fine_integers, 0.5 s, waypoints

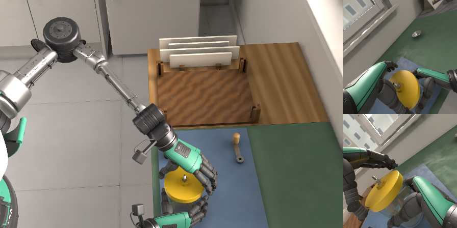R 549 141 72, 32 91 -25, 94 -33 -1, 96, tips 14 -13 122, 21 105 124, 4 98 126, -13 99 122, -27 98 106. L 549 135 141, 0 -8 -100, -91 42 -4, 96, tips 15 23 117, 21 -117 118, 4 -118 119, -12 -117 115, -28 -115 95. Base. Camera 469 -512 1146, 4 67 -74, 100 -7 -1
54858,14079,7211,-16689,-11755,-12800,9600,1403,-1273,12246,2066,10496,12446,419,9836,12580,-1251,9879,12237,-2740,9792,10568,54872,13455,14114,16628,-26179,1041,9600,1523,2319,11695,2132,-11657,11768,363,-11753,11873,-1239,-11739,11512,-2777,-11455,9464,0,0,0

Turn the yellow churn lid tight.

54789,14141,7177,-16703,-11776,-12765,8474,1403,1927,12746,1979,8600,12863,420,8638,12577,-1151,9078,12338,-2744,9774,10576,55678,13640,14049,27182,-15088,888,9600,1489,2304,11677,2129,-11640,11776,410,-11716,11888,-1240,-11699,11556,-2776,-11466,9461,0,2,1
